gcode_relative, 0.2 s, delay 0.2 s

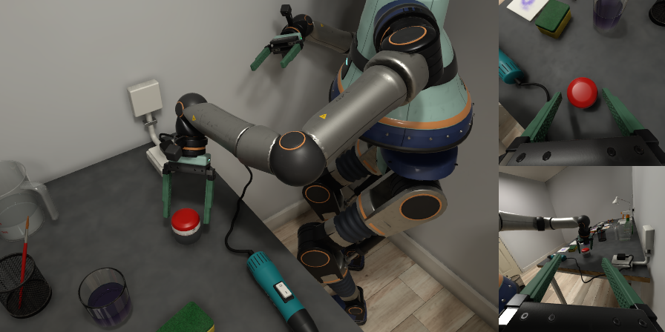R 337 -9 213, 29 96 -7, 90 -29 -34, 80. L 454 399 59, 0 49 -87, 100 -2 -1, 80. Camera 220 931 721, 13 -72 -68, -98 -18 0

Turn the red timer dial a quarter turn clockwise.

T2 G91 G1 X0.3 Y1.4 Z-1.8
